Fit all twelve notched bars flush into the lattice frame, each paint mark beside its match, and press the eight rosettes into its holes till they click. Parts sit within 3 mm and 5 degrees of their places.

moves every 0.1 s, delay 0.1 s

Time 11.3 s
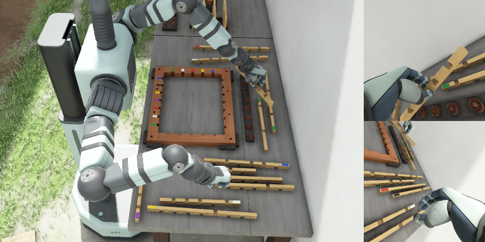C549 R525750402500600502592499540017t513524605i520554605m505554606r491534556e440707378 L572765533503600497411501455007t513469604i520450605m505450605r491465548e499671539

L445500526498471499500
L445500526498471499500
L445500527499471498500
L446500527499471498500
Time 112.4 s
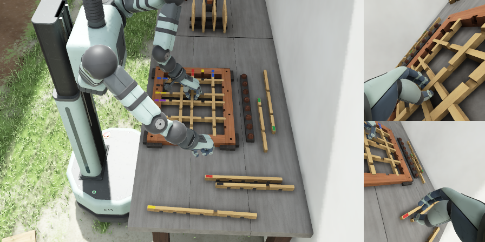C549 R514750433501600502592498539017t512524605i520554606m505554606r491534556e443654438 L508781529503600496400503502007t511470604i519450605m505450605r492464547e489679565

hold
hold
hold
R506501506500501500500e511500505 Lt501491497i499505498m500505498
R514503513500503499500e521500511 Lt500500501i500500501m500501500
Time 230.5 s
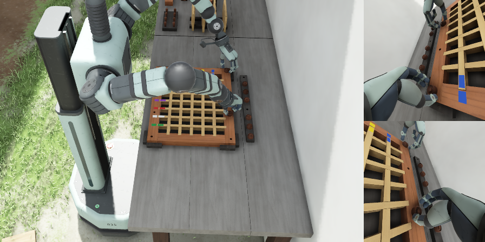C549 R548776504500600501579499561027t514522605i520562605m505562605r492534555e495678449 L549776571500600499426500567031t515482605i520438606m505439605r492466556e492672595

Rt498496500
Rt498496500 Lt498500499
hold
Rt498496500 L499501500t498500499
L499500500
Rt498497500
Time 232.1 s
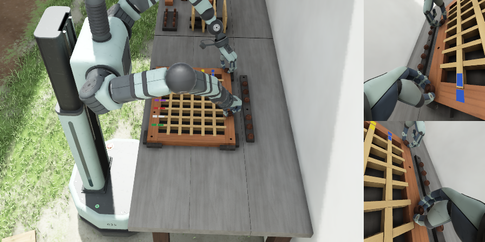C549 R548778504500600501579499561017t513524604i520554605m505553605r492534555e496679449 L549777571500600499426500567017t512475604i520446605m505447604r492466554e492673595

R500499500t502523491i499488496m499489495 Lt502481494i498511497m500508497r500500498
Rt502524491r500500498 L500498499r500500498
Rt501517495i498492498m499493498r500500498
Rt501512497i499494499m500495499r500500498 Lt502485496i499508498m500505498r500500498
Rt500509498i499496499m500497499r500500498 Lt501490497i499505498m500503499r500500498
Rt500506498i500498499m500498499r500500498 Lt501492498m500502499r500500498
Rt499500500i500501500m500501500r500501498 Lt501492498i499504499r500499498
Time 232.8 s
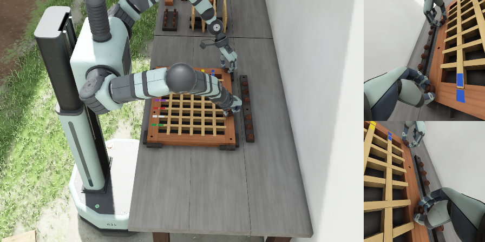C549 R548777504500600502579499561018t513523604i520553605m505553605r492534550e496679449 L549777571499600499426500567018t512477604i520446605m505447605r492466550e492673595

Rt500501500i499500500r500501500 Lt501494499i500503500m500502500
Rt500501500i500499500r500500501 Lt500498500i500501500m500501500r500500501
Rt500501500i500499500m500499500 Lt500499500i500500499m500500499
Rt500501500i501500500m500500499 Lt500500499i500499500m500499500
Rt500499500i500501500m500501500 Lt500500499i500499500
Ri500502500 Lt500501499i500498500m500498500
Rt500497500i500503500m500503501 Lt500503500i500497500m500497500
Rt500494499i500507500m500507500r500500502 Lt500506500i500494500m500493500r500500502
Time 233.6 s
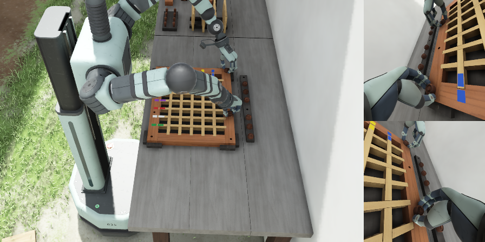C549 R548777504500600502579499561021t513521605i520555605m505554605r492534550e496679449 L549777571500600499426501567022t512479604i520444605m505446605r492466550e492673595

Rr500499503 Lt500504500r500500503
Rt500495500r500499504 Lr500500504
Rt500500501r500500503 Lr500500504
Rt500502500r500500502 Lm500499500
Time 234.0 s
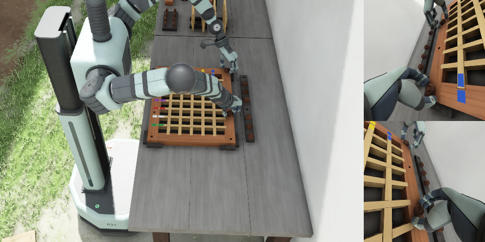C549 R548778504500600502579499561033t513515604i520561605m505561605r492534553e496679449 L549777571500600499426501567032t512483604i520439605m505439605r492466553e492673595

R499498499 L498498499
R499492499r500500501 L499492499
R500485498t500501500 L500485498
R507482493 L504482491
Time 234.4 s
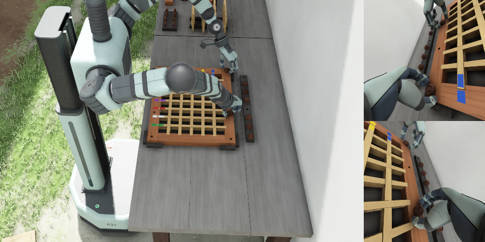C549 R548776504500600502579499561032t513517604i520562605m505561605r492534555e495677449 L550775571500600499426501567033t512484604i520438605m506438605r492466555e491670595

R515484487 L510484480
R526490478 L518491467
R534497473 L523497457
R533501472 L525499453
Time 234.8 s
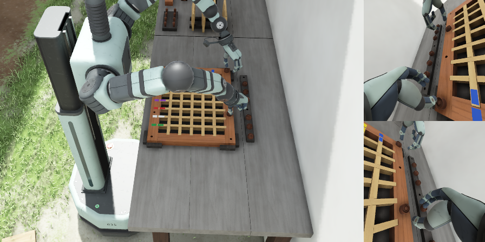C549 R556770498500600502579499561032t513517604i520562605m505561605r492534555e495678446 L555770562499600499426500567033t512484604i520438605m506438605r492466555e494670587

R527501477 L525499454
R517505485500500500500 L521499460
R508508493 L516501468
R502506498 L510505480
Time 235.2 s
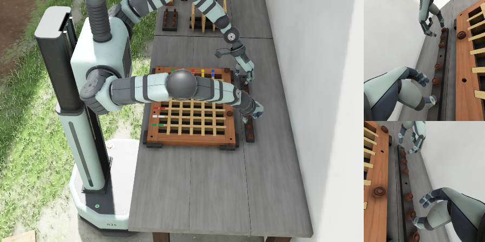C549 R567772490500600502579499562031t513517604i520562605m505561605r492534555e497683445 L566770544499600499426500567033t512484604i520438605m506438605r492466555e499675576

R500502500 L505509490
L502507496
hold
hold
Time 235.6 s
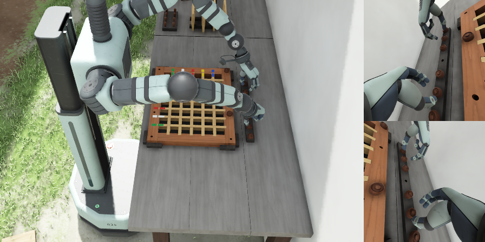C549 R567774489500600501579499562031t513517604i520562605m505561605r492534555e497684445 L568773540499600499426500567033t512484604i520438605m506438605r492466555e500678574

hold
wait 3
L499499501
R498499501
hold
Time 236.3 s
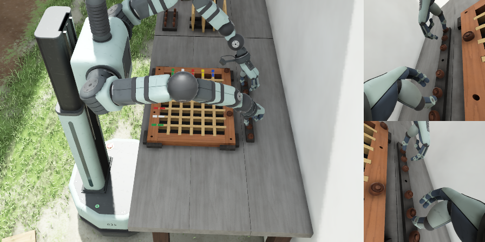C549 R567773489500600501579499562031t513517604i520562605m505561605r492534555e497684445 L568773540499600499426500567033t512484604i520438605m506438605r492466555e501678574

hold
hold
R499505500 L498505501
R499511499 L498511502
R499514499 L499514501
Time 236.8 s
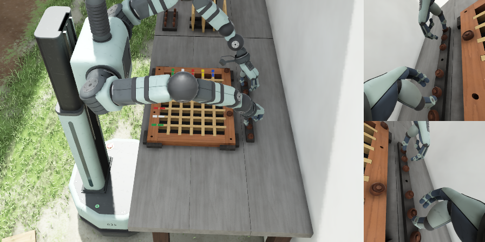C549 R567775490500600501579499562031t513517604i520562605m505561605r492534555e497684446 L568775540500600499426500567033t512484604i520438605m506438605r492466555e501679574

R499514500e505514500 L499513500
R499511500500500500500e504512500 L498511500
R499508500e503510500 L498508500500500500500
R499503500 L499504500
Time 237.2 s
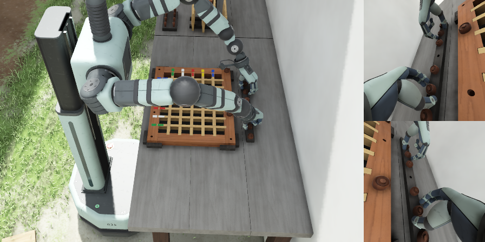C549 R567780489500600501579499561031t513517604i520562605m505561605r492534555e498688445 L568780540499600499426500567033t512484604i520438605m506438605r492466555e502682574

hold
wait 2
Rt500503500i500496500m500497500 Lt501497500i500504500m500503500
Rt500504500i500495500m500496500 Lt501496500i500505500m500505500
Rt500504500i500495500m500496500 Li500505500
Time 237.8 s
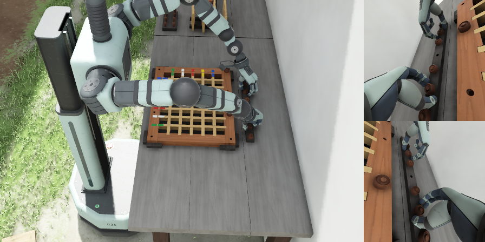C549 R567781489500600501579499561027t513519604i520559605m505559605r492534555e499689445 L568781540499600499426500567029t513482604i520441605m506441605r492466555e503683574

Rt500504500i500495500m500496500 Lt500496501i500506500m500505500
Rt500504500m500496500 Lm500504500
Rt500501500i500499500m500499500 Lt500497500
Rt501511497i499494498m500496498r500500499 Lt500494499i499504499m500502499
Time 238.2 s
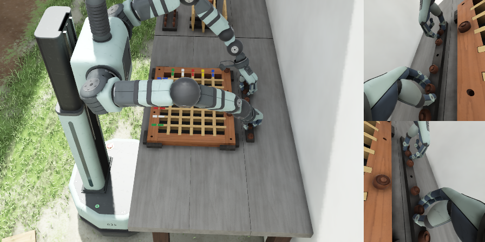C549 R567781489500600501579499561020t513522604i521555606m505555605r492534555e499689445 L568781540499600499426500567021t513479605i520445606m505446605r492466555e503683574

Rt502519494i498490497m500493497r500500497 Lt501482494i498510497m499507497r500500498
Rt501514496i498492498m500495498 Lt503472488i498515494m499512494
Rt501515495i498491497m500494498 Lt503475490i498514495m499511495r500500497
R499495500t502518494i498490497m500493498r500500498 L499495500t503477492i498515495
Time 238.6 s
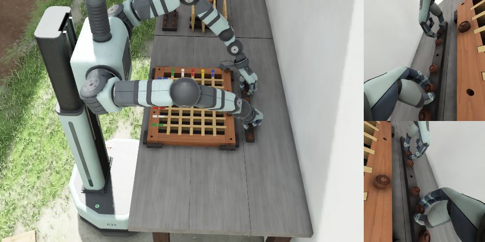C549 R567781489500600501579499562017t513525604i520555605m505554604r492534552e499689445 L568781540499600499426500567015t512475603i521446605m505448604r492466553e503683574

R499489500r500500498 L499487500t502486496i497511497m500507498r500500498
R495483497i499489497m500492497r500500498 L492481500t502489497i498509497m501504499r500500498
R488479491t502517494r500500498 L478480499t502491498i498508498m501502500r500500498
R477482482t501516495i499490497m500493497r500500498 L466484499t501494499i499507498m501501500r500500498e487475506
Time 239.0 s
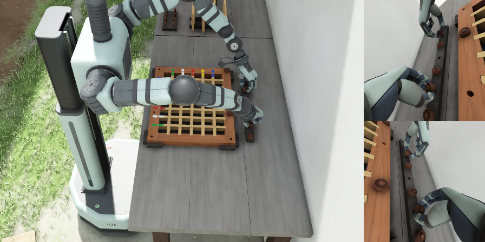C549 R566776489500600501579499562017t513525604i520554605m505554604r492534550e498686444 L566776540499600499426500567016t513476604i521445606m505449604r492466551e501680574

R467490473t501515496m500494498r500501498 L459491499t500496499i499506499m501500500r500500498
R463497470t501513496i498492497r500501498 L462498499t500496499i499505499m500499500r500499498
R466500472t501512497i499493498m500495499 L471502499t500497499r500499499
R473501478t502511497m500496499r500501499 L483502500t501497499r500499501
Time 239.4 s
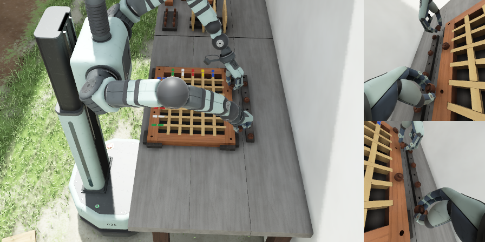C549 R552773476500600502579499561017t512524604i520554605m505554605r492535548e488677431 L550773539500600499426500567018t512477604i521446606m505447605r492465549e495668576

R482502485t502510497i499494498r500501499 L493501500500500501500t501496499
R489501492 Lt502493499i498506499m500502500
R495501497t501509498i499495499 Lt502491498i498506498r500500499
Ri499494499r500501500 Lt502490498i498507498m500503499r500499498
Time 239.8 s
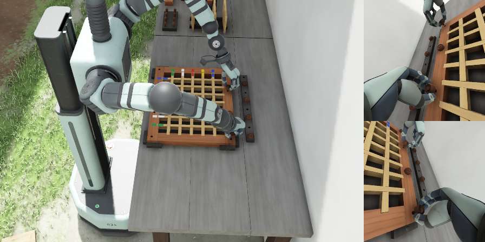C549 R547773472500600502579499561017t513524604i520554605m505554605r492536547e485676426 L548773539499600499426500567018t513477604i520446606m505447605r492465550e494668576

Rt501511497i499493498 Lt501492498i499506498m500502499
Ri499493498 Lt501493498m500501499
Rt501510497i499494498
Lt501494499
